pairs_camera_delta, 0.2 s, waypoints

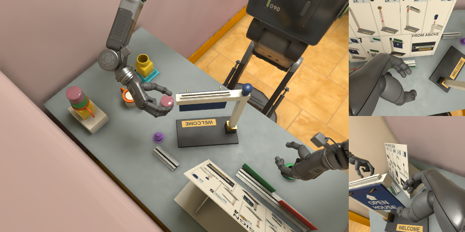R -22 -48 859, 92 19 35, -4 92 -39, 40, tips 15 19 125, 23 74 125, 6 74 125, -10 41 63, -21 39 56. L 334 113 795, -19 -29 94, 43 -88 -18, 37, tips 15 -21 125, 24 -72 126, 6 -73 125, -10 -40 66, -21 -39 60. Base. Camera 1826, 0 -43 -90

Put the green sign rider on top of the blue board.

R: position x=-42 y=-8 z=+13 rotation rx=-0.8 ry=-0.7 rz=+0.0 grip=+5 thumb thumb_x=+0 thumb_y=-2 thumb_z=+0 index index_x=+0 index_y=+3 index_z=+0 middle middle_x=+0 middle_y=+3 middle_z=+0 ring ring_x=+0 ring_y=+0 ring_z=+3 little little_x=+0 little_y=+0 little_z=+2 | L: position x=-3 y=+29 z=+25 rotation rx=-8.3 ry=-2.3 rz=+5.8 grip=-1 thumb thumb_x=+0 thumb_y=-2 thumb_z=-1 index index_x=+0 index_y=+2 index_z=-1 middle middle_x=+0 middle_y=+3 middle_z=-1 ring ring_x=+0 ring_y=+0 ring_z=+0 little little_x=+0 little_y=+0 little_z=+0 | base forward=+0 left=+0 turn_left=+0.0
